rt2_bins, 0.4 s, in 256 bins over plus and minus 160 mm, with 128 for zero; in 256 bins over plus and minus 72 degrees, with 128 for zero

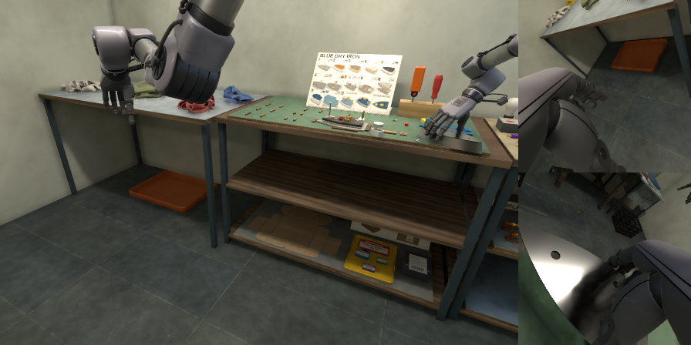R 250 -597 816, 17 -1 -99, 6 100 1, 96, tips 15 -17 120, 27 111 122, 5 111 123, -16 110 120, -39 100 104. L 592 425 925, 0 0 -100, -100 0 0, 96, tips 15 12 123, 26 -105 124, 5 -106 125, -16 -106 122, -40 -102 103. Base. Camera -322 475 1141, 80 -42 -43, -46 -89 1

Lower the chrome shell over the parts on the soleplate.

0 128 128 128 128 128 128 29 128 139 130 128 122 130 128 125 129 128 125 128 128 128 128 128 128 128 128 128 128 0 128 128 128 128 128 128 128 128 128 128 128 128 128 128 128 128 128 128
